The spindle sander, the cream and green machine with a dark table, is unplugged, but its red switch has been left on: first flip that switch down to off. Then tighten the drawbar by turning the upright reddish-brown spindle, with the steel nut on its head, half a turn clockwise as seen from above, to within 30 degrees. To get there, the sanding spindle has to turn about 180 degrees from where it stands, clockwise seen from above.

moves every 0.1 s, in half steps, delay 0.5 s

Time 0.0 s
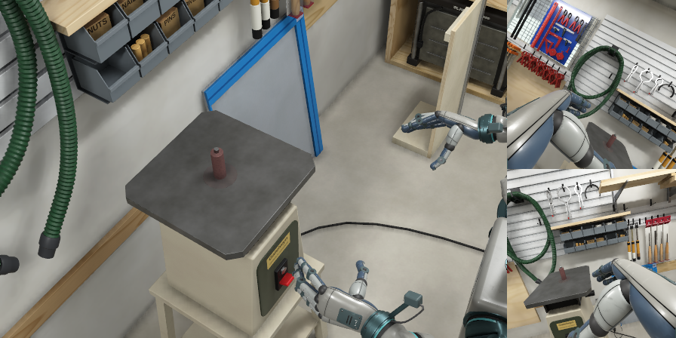C549 R577786513423557472452478585093t515490622i521603619m504605623r487605619l472601598e657815569 L519763419490523597598522505093t515510622i521397619m504395623r487394619l472398598e569839346

hold
Rt507504501i500503499m500501500
Rt534523501i501509496m500510498r500504498
Rt556553489i503523487m500522492r498514493l497504497
Rt552578469i505530479m500531485r497523486l494509493
Rt516587455i504526478m501530481r496529478l491515487
Rt489565461m501520485r497520483l491515485
Rt478537478i501503497m500510491l495506493
Rt485513493i499495505r499505494l498502498
Rt493495505i493473521m499482514r500494506l500498502
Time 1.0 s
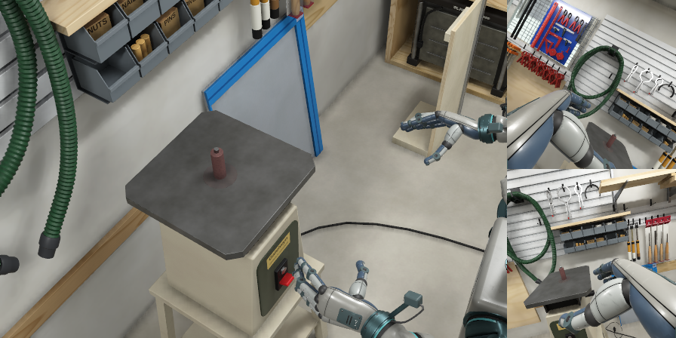C549 R577786513423557472452478585089t548511623i522614615m504615621r487610617l471602598e657815569 L519763419490523597598521505093t515510622i521397619m504395623r487394619l472398598e569839346

Rt492479512i491444527m499434521r501457522l501485511
Rt484464511i493425519m501404500r505411510l509444516
Rt472456501i498441506m503414472r508406478l516424496
Rt472463496i500468498r507438467l517434475
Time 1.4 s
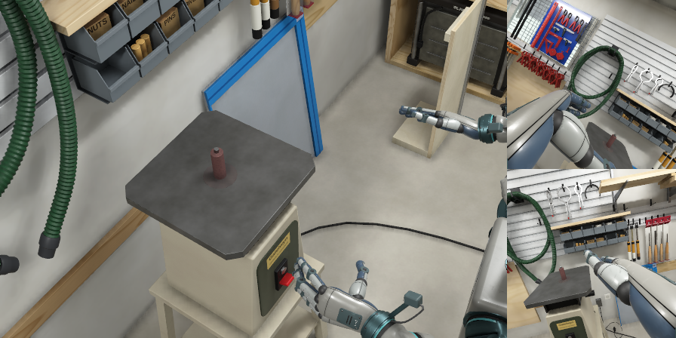C549 R577786513423557472452478585028t564598576i526639594m505645602r483638597l461619584e657815569 L519763419490523597598521505093t515510622i521397619m504395623r487394619l472398598e569839346

Rt481478494l515467471
Rt490489497i500496499m500495492r501495492
Rt497498497r501496492l502497494
R490508497502502498500t498499499i500497499m500499498r501497493
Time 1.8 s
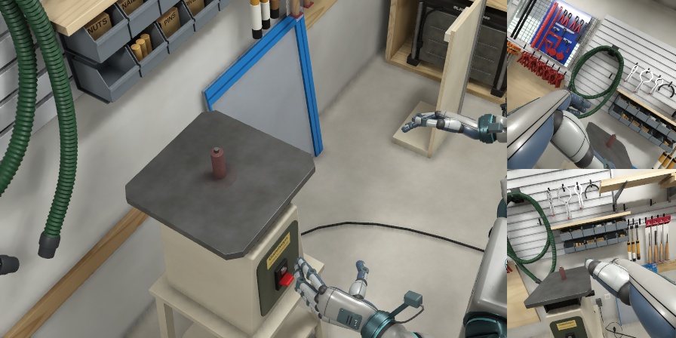C549 R577786513423557472452478585000t553589585i518600620m503605622r483615613l462609592e657815569 L519763419490523597598521505093t515510622i521397619m504395623r487394619l472398598e569839346

R475520492504506498500t499499499i500497499l500500498
R459536487506510496500t499499499i500497499l500500499
R447548484506514494500t499499499
R437560482508516493500i500499500
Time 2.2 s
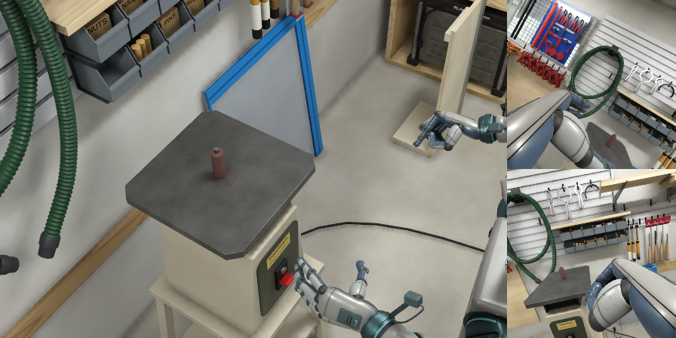C549 R577786513423557472452478585000t523547582i517555621m506537589r491534585l480533574e657815569 L519763419490523597598521505093t515510622i521397619m504395623r487394619l472398598e569839346

R430570481510516495500
R430576481510514495500
R432580481510512497500
R437582484510512497500
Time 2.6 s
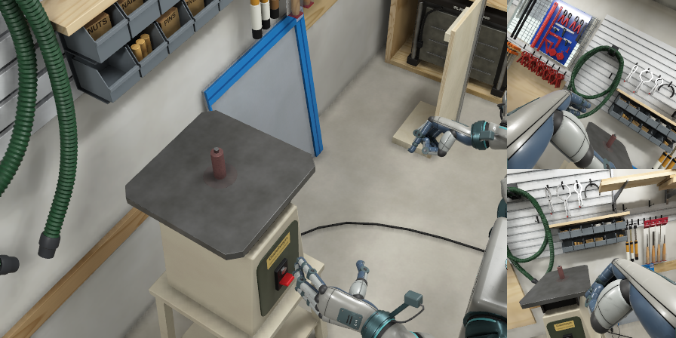C549 R572791512423560476455477586000t522546581i518551620m506536587r491531578l480532571e653812568 L519763419490523597598521505093t515510622i521397619m504395623r487394619l472398598e569839346

R439584484510510499500e430486475
R441584486508508501500
R441588488508506501500
R445588490508504501500
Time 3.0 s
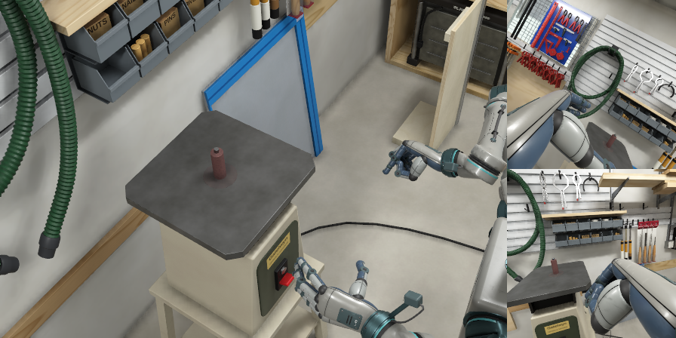C549 R558805508424564489464473590000t522545580i518550619m506536587r491531578l480532571e642805564 L519763419490523597598521505093t515510622i521397619m504395623r487394619l472398598e569839346

R449590490508504501500
R451592489508502503500
R453592491508502503500e430518467
R455592493508502505500e430526467
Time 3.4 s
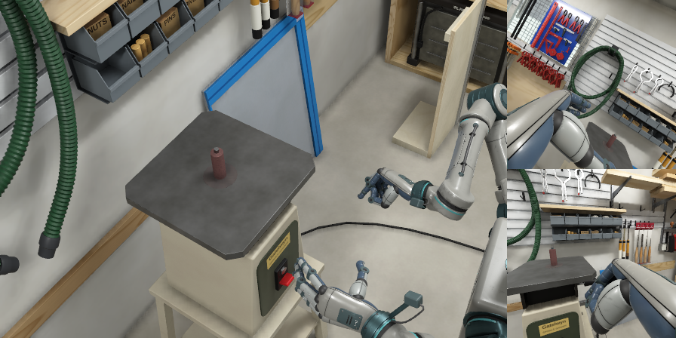C549 R544824505424566499471467590000t522545580i518550619m506536587r491531578l480532571e627802558 L519763419490523597598521505093t515510622i521397619m504395623r487394619l472398598e569839346

R455594493508500505500
R457596493508500505500
R459596493508500505500
R459598493508500505500
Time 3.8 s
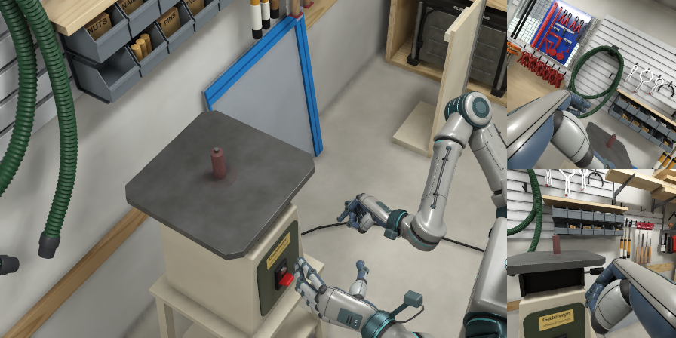C549 R532844503424564505474461588000t522545580i518550619m506536587r491531578l480532571e613802551 L519763419490523597598521505093t515510622i521397619m504395623r487394619l472398598e569839346

R462596495508500505500
R464590495508500503500e449558459
R470580494506500504500e457560463
R476564496504502504500e470546470
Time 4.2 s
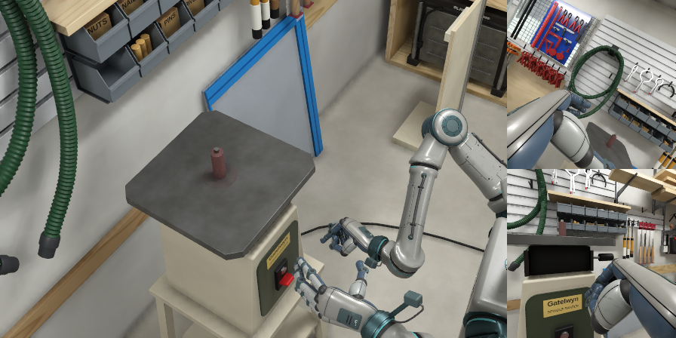C549 R522864501421561510476455586000t522545580i518550619m506536587r491531578l480532571e598808543 L519763419490523597598521505093t515510622i521397619m504395623r487394619l472398598e569839346

R482550497504502502500e478540475
R490530499504500502500
hold
hold
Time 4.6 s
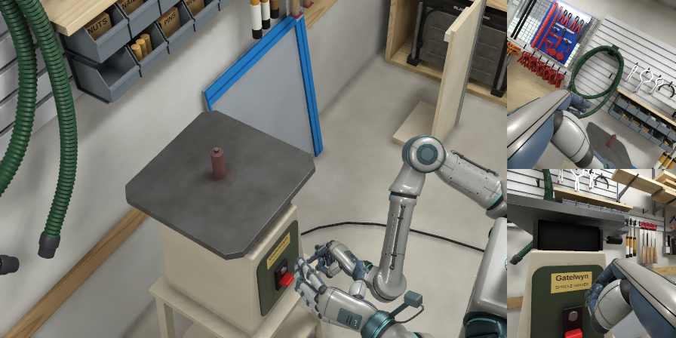C549 R514883500419558514478449583000t522545580i518550619m506536587r491531578l480532571e585819532 L519763419490523597598521505093t515510622i521397619m504395623r487394619l472398598e569839346

R498500500
R488510507
R477520514
R471528518
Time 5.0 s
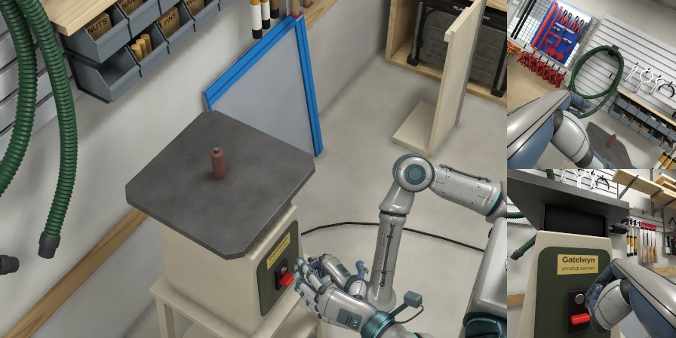C549 R509897500418555517480445581000t522545580i518550619m506536587r491531578l480532571e579828527 L519763419490523597598521505093t515510622i521397619m504395623r487394619l472398598e568839346

R471532518
R477534516
R485532509
R492532505
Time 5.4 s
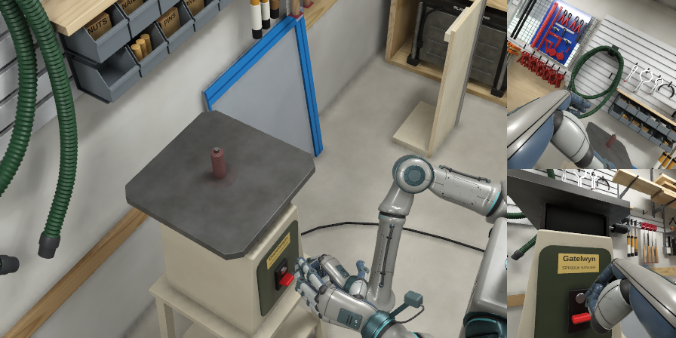C549 R508898500418555517480445581000t522545580i518550619m506536587r491531578l480532571e579829527 L519763419490523597598522505093t515510622i521397619m504395623r487394619l472398598e568839346

R498528500
R502526500
R500522500
R500522500i500499500
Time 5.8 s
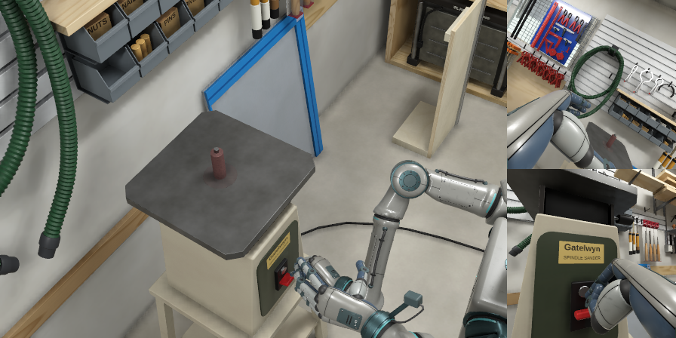C549 R502905504418555517480445581000t522545580i518550619m506536587r491531578l480532571e578835528 L519763419490523597598521505093t515510622i521397619m504395623r487394619l472398598e569839346

R500518500
hold
R500502500
hold
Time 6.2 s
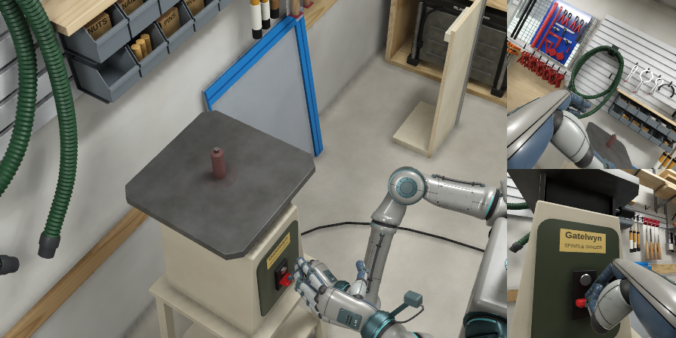C549 R501910504418555517480445581000t522545580i518550619m506536587r491531578l480532571e577840527 L519763419490523597598521505093t515510622i521397619m504395623r487394619l472398598e568839346

hold
R510486495 L491506519496496498500t500494500i500505502m500506500r500506500l500504502
R521470486 L485510537490490497500t500488500i500511503m500512500r500512500l500508504
R538460473e502462494 L476516558484486495500t500488500i500511503m500512500r500512500
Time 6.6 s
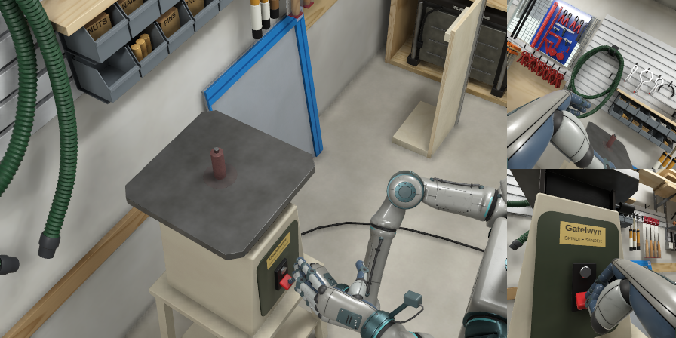C549 R501914504418555517480445581000t522545580i518550619m506536587r491531578l480532571e577843526 L519763419490523597598521505093t515510622i521397619m504395623r487394619l472398598e568839346

R554458464 L471520570482484495500t500489500i500510502m500512500r500511500l500505503
R559462458 L464526583482482495500t500498500i500499500m500500499r500504500l500504502
R561468456 L458528589482480495500t501484500i500506501m500505500r500506500l501506502
R552478464 L456530593484480497500t500498500m500504500r500503500l500502501
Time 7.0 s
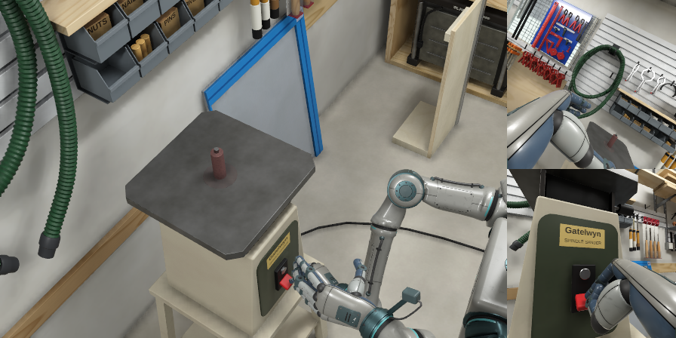C549 R503912503418555517480445581000t522545580i518550619m506536587r491531578l480532571e577842526 L517764421488525596598521507093t515507622i521399620m504398623r488398620l472401600e568839346

R536486475 L456530593486482499500t500499500i500504501r500503500l500503501
R519494487 L454530593488482499500t500499500i500504501m500502500
R506498496 L456530591492482499500t501478496i499513500m500506499e458470559
L454532591494484500500t500497500i500501500m500502500
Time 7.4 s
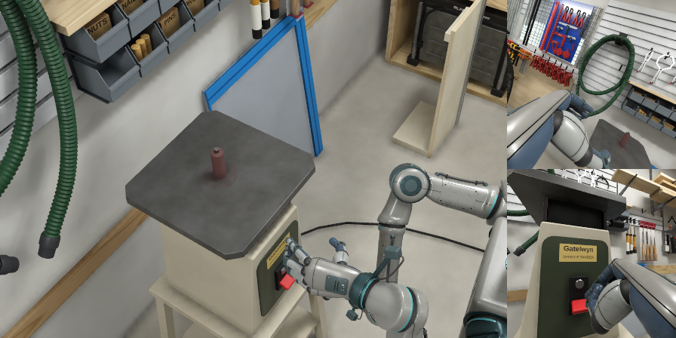C549 R514904495418555517479445581000t522545580i518550619m506536587r491531578l480532571e577832523 L510769437478538590597519516073t515496622i521408622m504408623r488410620l472408603e561831352

L454532593494484502500t501487498i500507500m500505500
L456530589496484502500t499513501i500493499m500497500
L456532589498484500500m500497500
L456534589500484500500e472482580
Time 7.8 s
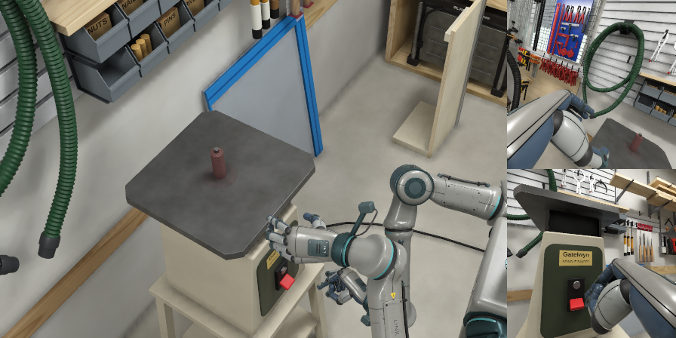C549 R521901491418555517480445581000t522545580i518550619m506536587r491531578l480532571e577827517 L500776457467548581594519527061t515490622i521414623m504413623r488413620l472412604e552822362

L454534593500484500500e474486588
L456532593500484500500e480484594
L458530591500482500500e487486597
L460530589502482498500e493490605
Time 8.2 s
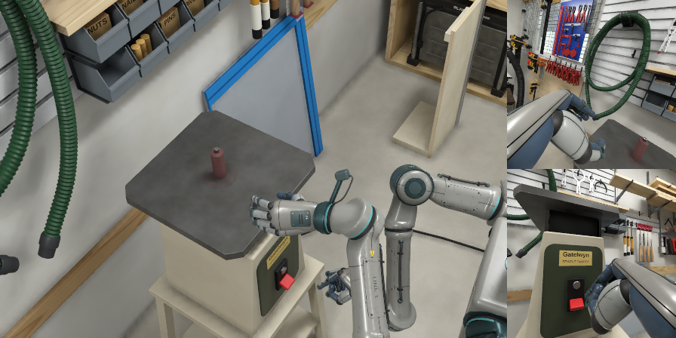C549 R521901491418555517480445581000t522545580i518550619m506536587r491531578l480532571e577827517 L491782474458551576591521536046t516479621i521420623m504417623r488413620l472412605e544816377

L460532591502482496500
L464528585500482496500
R500500500 L469524572500484496500
L478518554500486496500
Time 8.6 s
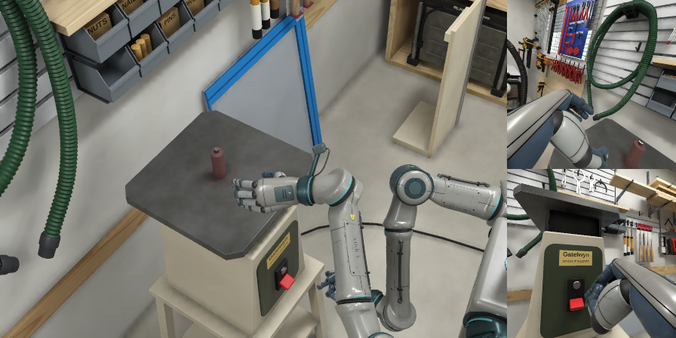C549 R521901491418555517480445581000t522545580i518550619m506536587r491531578l480532571e577827517 L481790494450552570586521546062t515491622i521414623m504414623r488413620l472412605e539812396

L485512537500490498500
L491506521500494500500
L496502506
hold
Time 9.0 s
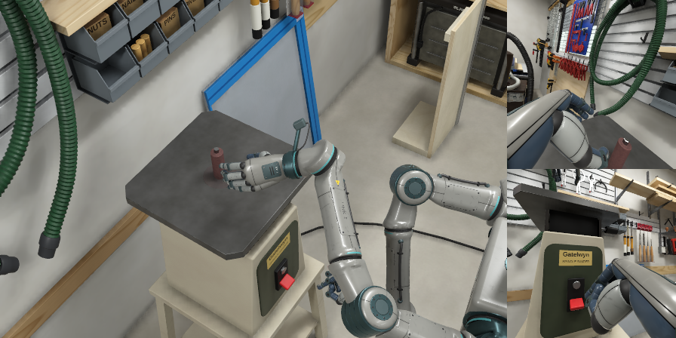C549 R521901491418555517480445581000t522545580i518550619m506536587r491531578l480532571e577827517 L472797516442553561579518559062t515491622i521414623m504414623r488413620l472412605e540810420

hold
L494510506502498500500t500499500i500503500r500503500l500502501
L489522517504496500500t500494500i500507501m500502500r500506500l500505502
L486530523504496502500t500496500i500505500m500505500r500503500l500501500
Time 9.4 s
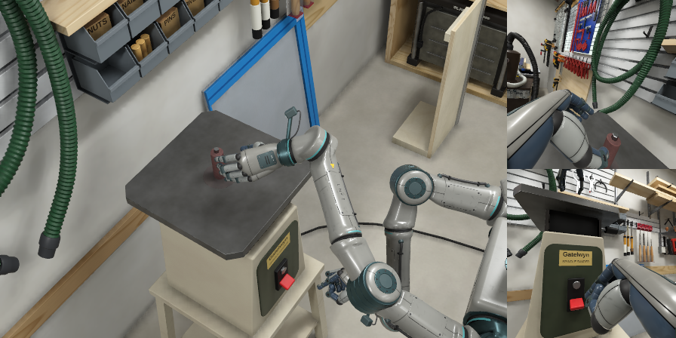C549 R521901491418555517480445581000t522545580i518550619m506536587r491531578l480532571e577827517 L469800523439555557575517564062t515491622i521414623m504414623r488413620l472412605e544810434

L484534525504494502500t500496500i500505500r500504500l500504501e502522530
L482534525504494502500m500505500r500504500l500504501e505524536
L480534525504494502500i500504500m500505500r500505500e511522537
L478530526t500498500m500505500r500505500l500503501e515522541
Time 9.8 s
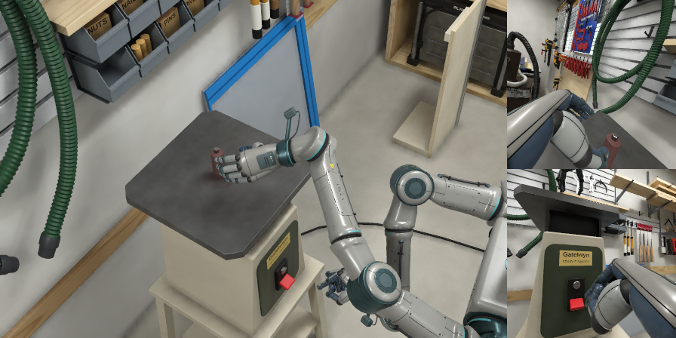C549 R521901490418555517480445581000t522545580i518550619m506536587r491531578l480532571e577827517 L468801523438554557574517565061t515491622i521416623m504414623r488414620l472413605e544811435

L478528526502496502500t500497500i500505500m500505500r500505500l500504501
L481522519502496502500t500497500m500505500r500504500l500504501
L487514513502498502500t500491500i500509500m500509500r500506500l501510501
L490506507t500490500i500509500m500510500r500506500l501511501
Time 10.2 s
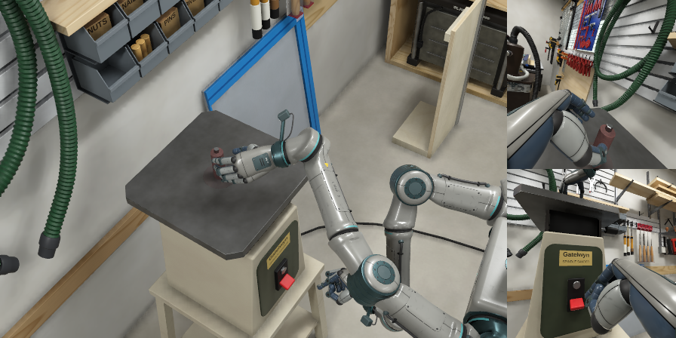C549 R521901490418555517480445581000t522545580i518550619m506536587r491531578l480532571e577827517 L464808529435551556572515568050t515486622i521422623m504419623r488420620l472418606e544815442

L494504502t500489500i500504500m500505500r500506500l500506500
Lt500499500i500498500m500504500r500506500l500503500
Lt501490497i500507499m500502499r500506500l500504500
Lt502480493i500515497m500506498
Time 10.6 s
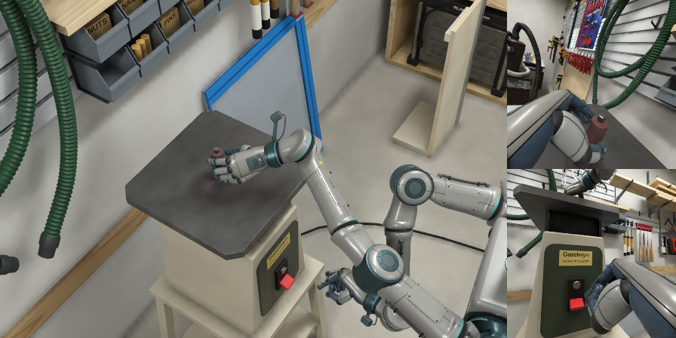C549 R521901491418555517480445581000t522545580i518550619m506536587r491531578l480532571e577827517 L460813533434550555570515570043t515483622i521426623m504425623r488425620l472422607e548819451

Lt503472489i500520495m500508497
hold
L498500500500504500500t502472489i499520495m500510497r500503500l500503500
L498500500500510500500
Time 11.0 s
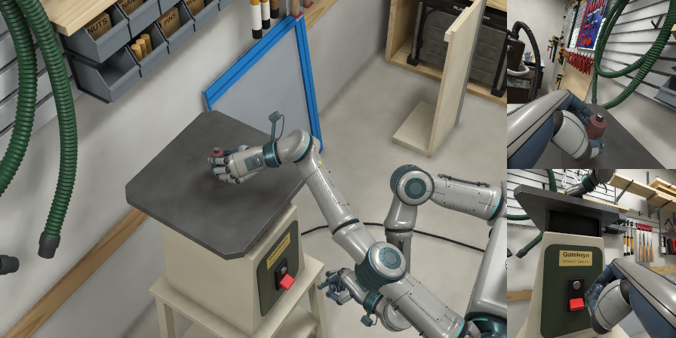C549 R521901490418555517480445581000t522545580i518550619m506536587r491531578l480532571e577827517 L459814534433549556570515570031t515476622i521430623m504432623r488433620l473431608e550820453

L496500500500520500500
L496502498500530500500
L496502498500536500500t502473490i500519495m501509497r500503499
L496502498500538500500t502475491i500518496m501508497r500502499
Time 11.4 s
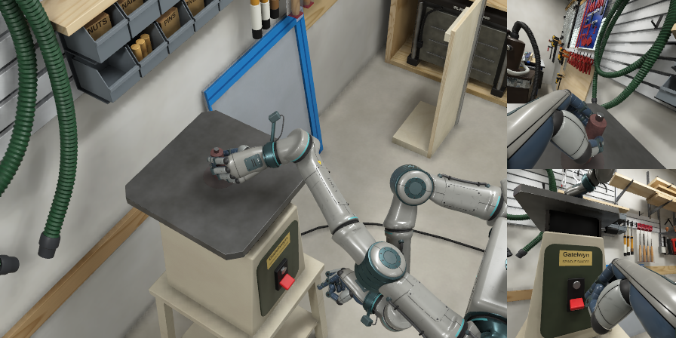C549 R521901490418555517480445581000t522545580i518550619m506536587r491531578l480532571e577827517 L459814534433549556570515570027t516474621i521432623m504433623r488437620l473435608e550820453

L494502500500540500500t502476491i500517496e470510442
L494502500500540500500t501477492
L496502500500540500500t501479493i499516497m500507498
L496502502500540500500i499515496
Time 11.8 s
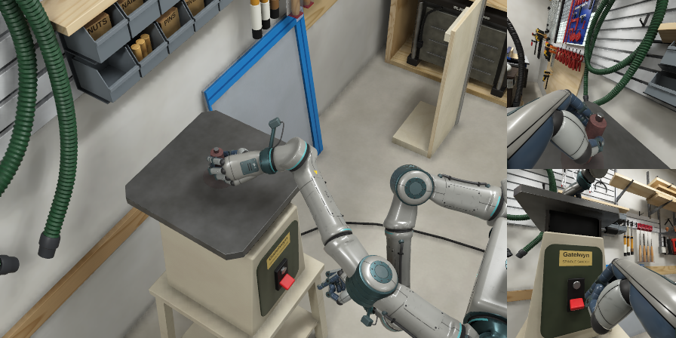C549 R521901490418555517480445581000t522545580i518550619m506536587r491531578l480532571e577827517 L458814534444549566581515557027t516475622i521432623m503433623r488439620l473438608e544819444

L496502502500540500500t500480493
L496502502500538500500t500482494i500514497m501507498
L496502502500538500500
L496502502500538502500t500481494i499515497
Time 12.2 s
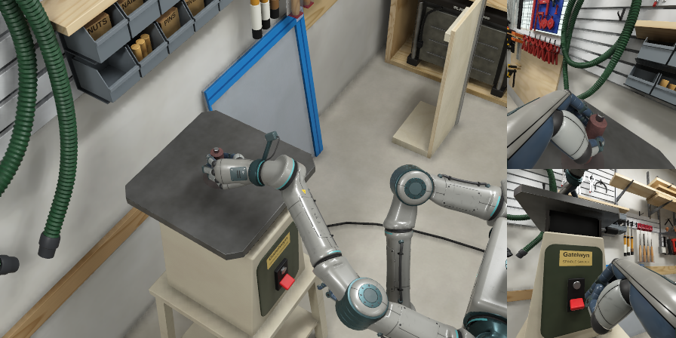C549 R521901490418555517480445581000t522545580i518550619m506536587r491531578l480532571e577827517 L458814534465549580594515532027t516475622i521432623m504434623r488440619l473438608e537820431

L494500504500536502500t500482494
L496500504498532500500t500486496i499511498m500505498
L498500502498524500500t500495499i501503500m500501500r500501500
L500502504500516502500t500501500i501498500m500498500r500498500l500499500
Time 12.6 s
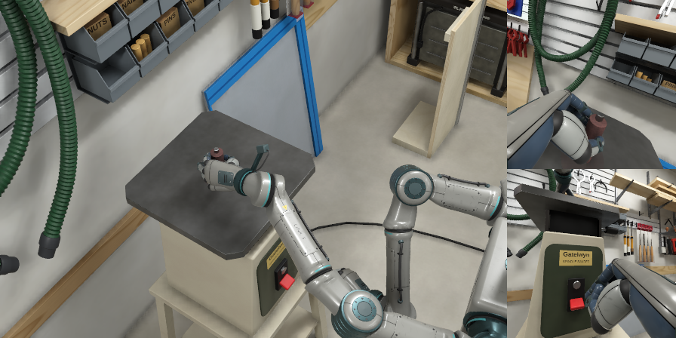C549 R521901490418555517480445581000t522545580i518550619m506536587r491531578l480532571e577827517 L458814534490549586599514503027t516475622i521432623m504433623r488440619l473438608e535823426

L502502502500502502500t500503500i501496500m500496500r500496500l500496500
L502500502500490502500t500499500i500500499m500499500r500499500l500499500
L504500502500480500500t500501500i500499500m500498500r500498500l500498500e485506463
L504500500500472500500t500505500i500494499m500495500r500492500l501495500
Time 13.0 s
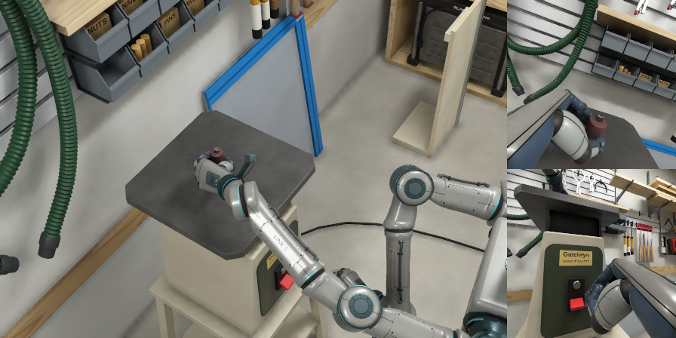C549 R521901490418555517480445581000t522545580i518550619m506536587r491531578l480532571e577827517 L458814534512549586597514478028t515475622i521432623m504433623r488440619l473438608e535827432

L506500500500466500500t500509500i500489499m500490500r500484500l499482498
L506500500500462500500t500503500i500496500m500496500r500488500l500489499
L506500500500460500500t500504500i500496500m500494500r500490500l499488498e507472489
L506500502500462500500t500501500i499500500m500498500r500496500l500496499
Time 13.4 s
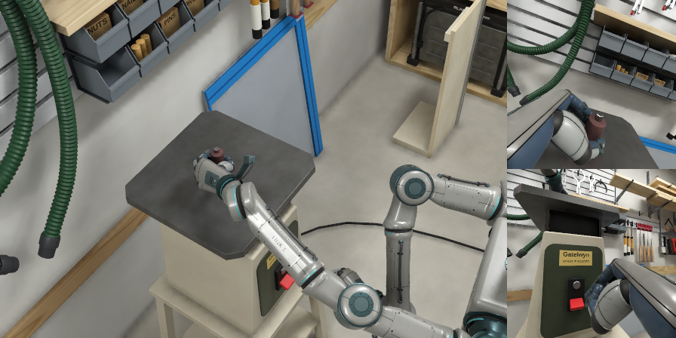C549 R521901491418555517480445581000t522545580i518550619m506536587r491531578l480532571e577827517 L458814535511549586597515479032t515477622i521429623m504430623r487437619l473436608e536827433

L504500502500462500500r500498500
L504500504500460498500t500497500i500503500m500503500r500502500
L506498504500460498500t500492499i500503500m500503499r500503500l500503501
L506500504500462500500t500495500i500504500m500505500r500505500l500499500
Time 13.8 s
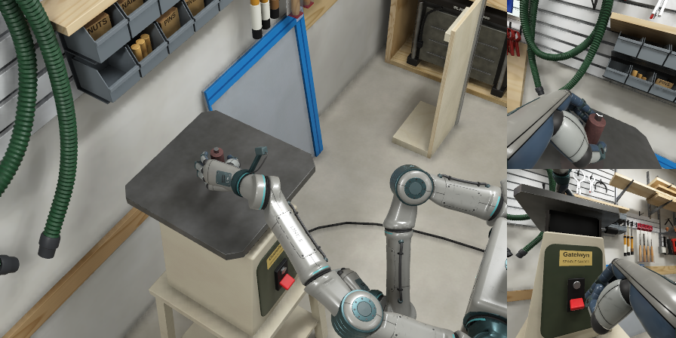C549 R521901490418555517480445581000t522545580i518550619m506536587r491531578l480532571e577827517 L458814535492549587599515501046t515483622i521421623m504423623r487424620l473423607e535824426

L504500502500462500500t500496500m500502500l500505501
L504502504500460500500t501489497i500508499m500505499r500505500l500507501e529504566
L504500506500462500500t500498500i500505500m500504500r500504500l500504501
L504502506500466498500t500496500m500503500r500505500l500506500
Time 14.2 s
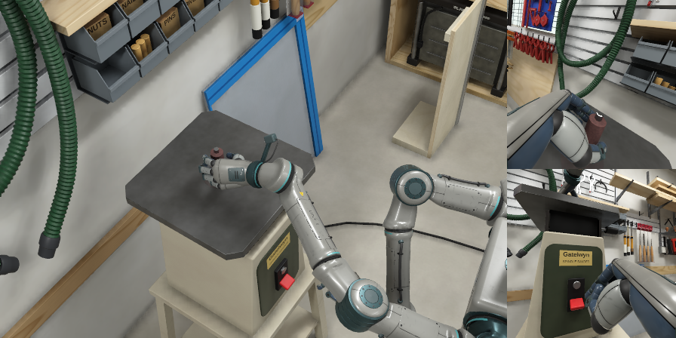C549 R521901490418555517480445581000t522545580i518550619m506536587r491531578l480532571e577827517 L458814535464550579593515533045t515483622i521422623m504422623r487421619l473419606e537819429

L502502502500476498500t501488497i500506499m500503499
L502502500500486500500t503476492i500512498m500506498l500504500
L500502498500496500500t503476491i500514497m500506498
L498500496500506500500t502475490i499517496m500509498r500503500l500503500
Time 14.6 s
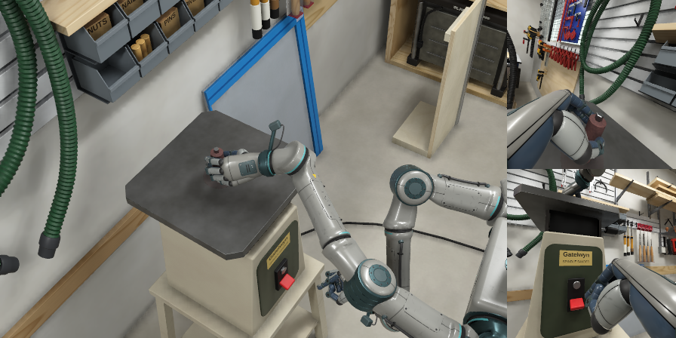C549 R521901490418555517480445581000t522545580i518550619m506536587r491531578l480532571e577827517 L459814535443549566580515558032t516474621i521428623m504427622r487427620l472424607e542817440

L496500494500520500500i499518496r500504500l500504500
L496500494500530500500t502475490m500509498
L496500494500536500500
L496500496500538500500e465504430
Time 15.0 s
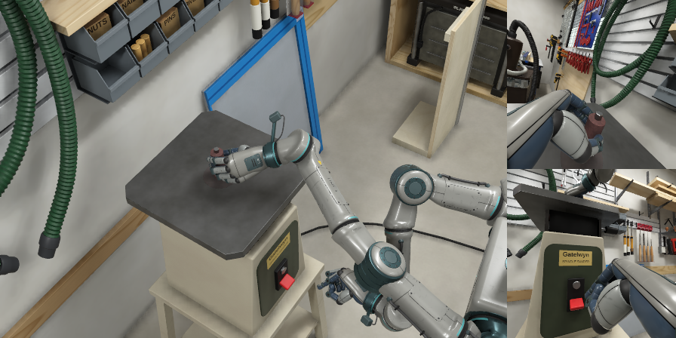C549 R521901491418555517480445581000t522545580i518550619m506536587r491531578l480532571e577827517 L459814535434549557570515569028t516472621i521428623m504429622r487431619l473429607e549819452

L496500496500540500500
L494500496500542500500
L494502496500542500500
L494502498500540500500
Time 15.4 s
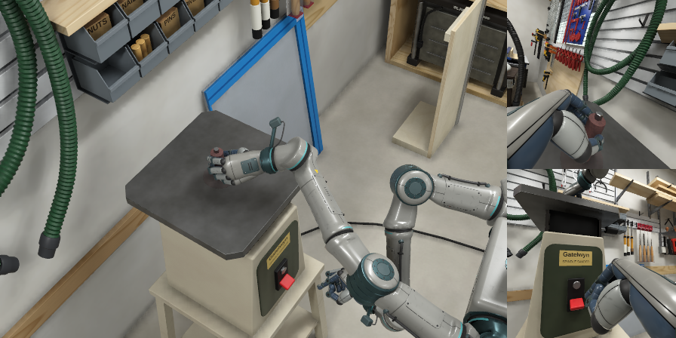C549 R521901490418555517480445581000t522545580i518550619m506536587r491531578l480532571e577827517 L459814535444549566580515557027t516472621i521430623m504431622r487435619l473433608e544817444

L494502498500540500500
L494502498500540500500
L494500498500540500500t501474489
L494500498500538500500
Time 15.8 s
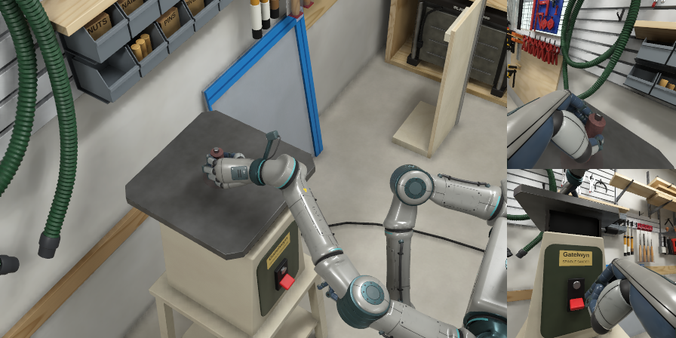C549 R521901490418555517480445581000t522545580i518550619m506536587r491531578l480532571e577827517 L459814535462549578592515535027t516472621i521430623m504431622r487435619l473433608e538818431

L494500500500536500500
L494500500502534500500t500480493i500512498m500506499
L496500500502524500500t500493498i500504499m500502499
L496502500500514502500t500501500i500499500m500499500r500499500l500499500
